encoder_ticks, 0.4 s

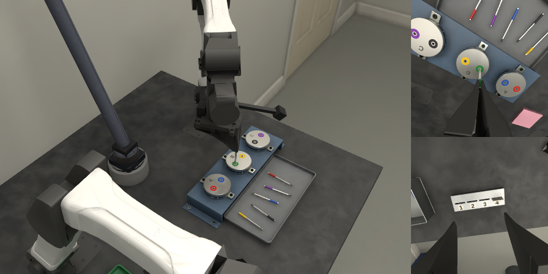R joints 0 28 71 84 89 0, 399 -294 118, -4 2 -100, 0 100 2, 75. L joints 53 -8 114 75 90 -111, 241 124 114, 0 0 -100, 27 -96 0, 4. Camera 529 -473 780, -38 61 -69, 85 53 0
2051,2363,2860,2998,3056,2053,75,2656,1954,3343,2896,3070,787,4

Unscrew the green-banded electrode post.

2051,2363,2860,2998,3056,2053,75,2660,1999,3303,2882,3066,1106,2
